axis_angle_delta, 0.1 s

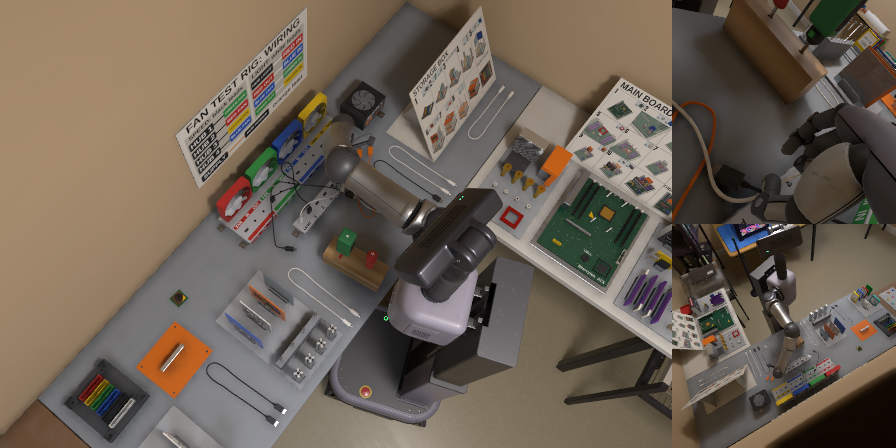R 342 -364 870, -20 3 -98, -4 100 4, 13, tips 15 22 90, 14 58 91, 5 37 63, -8 34 56. Base. Camera 221 376 2443, 7 -36 -93, -95 -30 5

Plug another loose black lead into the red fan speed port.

position: -0.2 0.1 -0.8; rotation: -0.02 -0.99 0.14 0.1; gripper: 1.3; thumb: 0.0 -0.1 0.0; index: 0.0 0.0 0.0; middle: 0.0 0.0 0.0; ring: 0.0 0.0 0.0
base: 0.0 0.0 0.0
